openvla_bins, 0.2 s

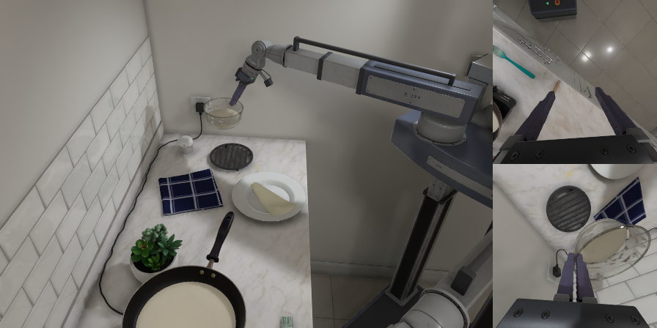R -50 -236 1576, -44 69 57, -51 32 -80, 4. L 223 453 728, -1 79 61, 64 47 -60, 80. Camera 1033, 1 -79 -61

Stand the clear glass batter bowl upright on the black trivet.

143 119 140 127 136 134 0 128 128 128 128 128 128 255
